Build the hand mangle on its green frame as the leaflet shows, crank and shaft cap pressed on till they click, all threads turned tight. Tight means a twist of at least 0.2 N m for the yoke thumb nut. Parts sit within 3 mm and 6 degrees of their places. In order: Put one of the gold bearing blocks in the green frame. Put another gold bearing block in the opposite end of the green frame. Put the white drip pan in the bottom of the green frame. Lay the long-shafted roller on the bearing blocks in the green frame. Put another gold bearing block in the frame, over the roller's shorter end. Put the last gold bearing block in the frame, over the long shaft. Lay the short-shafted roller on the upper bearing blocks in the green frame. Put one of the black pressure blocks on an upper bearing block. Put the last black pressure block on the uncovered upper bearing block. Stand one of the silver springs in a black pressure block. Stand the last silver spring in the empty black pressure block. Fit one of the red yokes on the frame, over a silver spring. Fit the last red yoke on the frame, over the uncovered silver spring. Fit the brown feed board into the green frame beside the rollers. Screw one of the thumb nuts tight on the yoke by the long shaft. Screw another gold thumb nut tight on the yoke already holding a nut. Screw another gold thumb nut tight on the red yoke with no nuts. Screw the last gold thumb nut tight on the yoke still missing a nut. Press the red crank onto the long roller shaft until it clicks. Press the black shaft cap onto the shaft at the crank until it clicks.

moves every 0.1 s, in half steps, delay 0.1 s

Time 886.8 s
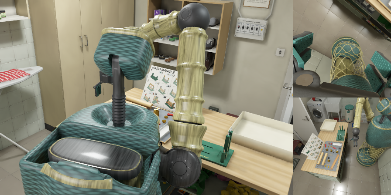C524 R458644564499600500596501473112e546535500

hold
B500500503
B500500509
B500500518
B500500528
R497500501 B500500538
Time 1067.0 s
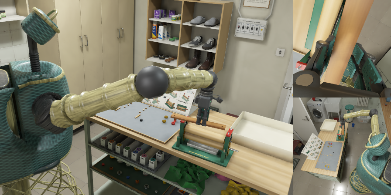C524 R584670557499600500456500410039e510585467

R522512484501510498500
R511514492
R506510497
R503506499498500499500
R500502500
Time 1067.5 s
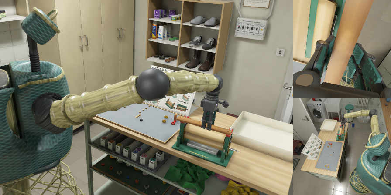C524 R588673554500600500451500413039e510586467

hold
hold
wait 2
R496500503
hold
R497498501
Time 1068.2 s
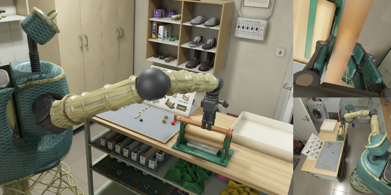C524 R588673554500600500451500413039e510586467

hold
hold
R499522502
R499550502502502501500
R499574502e518528505
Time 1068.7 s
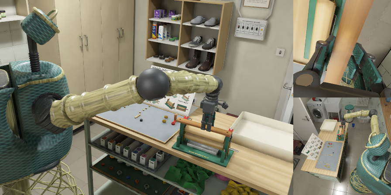C524 R587679554500600500451500413039e511588467

R501580503e521534507
R501572503500500500500e518528509
R500554504e513520509
R499536506e510514507
R498528504e508512506
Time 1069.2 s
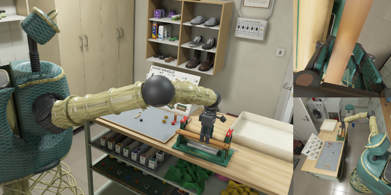C524 R588696555500600500451500413039e516594470

R501520503
R499514502
R497512501
R497512501
hold
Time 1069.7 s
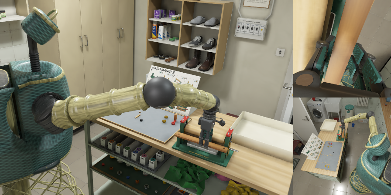C524 R588701555500600500451500413039e517596471

hold
hold
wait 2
R500506500
R500512500
R499510502
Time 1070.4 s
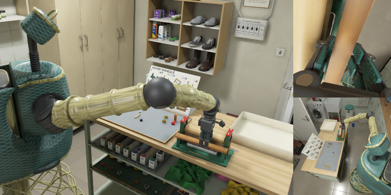C524 R588703555500600500451500413039e517596471

hold
hold
R498500499498500499511
hold
hold
R499498502
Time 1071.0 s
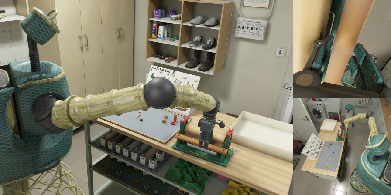C524 R588703555500600500451500413051e517596471

hold
hold
R499470502
R498440504500500500487e488482489
R489414517500498500500e484472492
R480408535500492500500e484464505
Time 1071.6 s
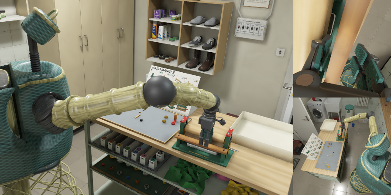C524 R588695556500600500451500413038e515593470

R466420561500480500500e490464524
R453440582500470500500e497470537
R450452589499466502500e501474546
R451458590500464500500e504478549
R447474594500464500500e505484555
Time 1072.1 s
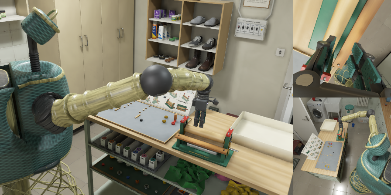C524 R577676575500600500472500404037e514584480

R443488597500466500500e507488560
R443498601499466502500e509494565
R445500602502464501500e510496568
R444504599502464501500e509498570
R446510596500468500500e509502570
